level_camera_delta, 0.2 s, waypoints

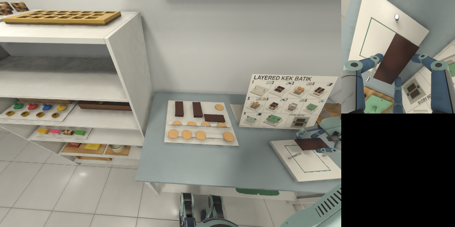R 649 483 242, -2 100 1, -6 -1 100, 69, tips 0 -45 147, 36 21 147, -36 21 146. Base. Camera 1400, 0 76 64, 100 0 0

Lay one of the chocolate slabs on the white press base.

R508536498500500499485t500507499i498496499m502495499 B500500500
